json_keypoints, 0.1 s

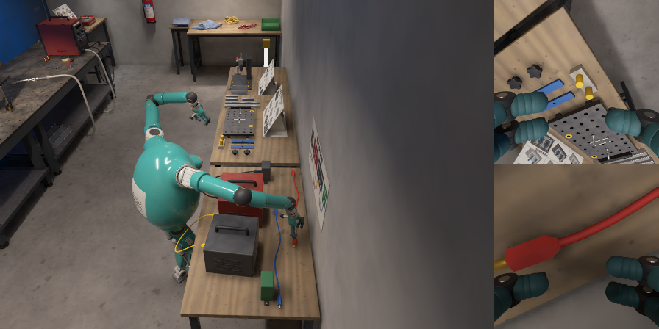R 428 -645 52, 22 -16 -96, 89 44 13, 43, tips 0 -30 130, 12 30 131, -12 30 131. L 410 303 338, 33 10 -94, -27 96 1, 43, tips 0 31 130, 12 -29 131, -12 -29 131. Base. Camera -603 -1566 1565, 47 64 -60, 80 -60 -1
{"right": {"points": [401.8, -626.1, 167.5, 399.9, -658.9, 47.8, 456.2, -631.2, 56.1], "thumb": [0.0, -30.3, 129.6], "index": [11.5, 30.0, 130.7], "middle": [-11.5, 30.0, 130.7]}, "left": {"points": [371.1, 290.8, 450.6, 402.0, 333.1, 338.1, 418.8, 272.2, 337.5], "thumb": [0.0, 30.8, 129.6], "index": [11.5, -29.5, 130.5], "middle": [-11.5, -29.5, 130.8]}, "base": [0.0, 0.0, 0.000]}

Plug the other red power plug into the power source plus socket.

{"right": {"points": [403.9, -621.6, 167.7, 394.6, -654.3, 48.4, 454.5, -636.4, 55.5], "thumb": [0.0, -30.1, 129.6], "index": [11.5, 29.7, 130.6], "middle": [-11.5, 30.1, 130.6]}, "left": {"points": [371.5, 290.8, 449.8, 402.2, 333.2, 337.2, 419.0, 272.0, 336.7], "thumb": [0.0, 31.4, 129.4], "index": [11.5, -29.7, 130.1], "middle": [-11.5, -29.5, 131.1]}, "base": [0.0, 0.2, 0.000]}
